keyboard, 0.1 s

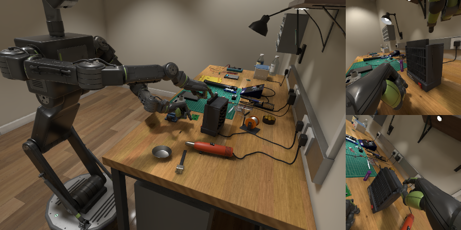R 149 385 873, 32 95 7, 93 -32 19, 0, tips 33 78 95, 29 109 121, 6 40 64, -10 37 59, -22 37 54. L 114 520 957, 68 72 -14, -59 42 -69, 0, tips 21 -44 80, 17 -47 124, 6 -44 75, -10 -40 67, -22 -39 60. Camera 575, 2 47 88, 100 -4 0

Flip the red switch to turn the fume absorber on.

R> d2 f10 s1 l1
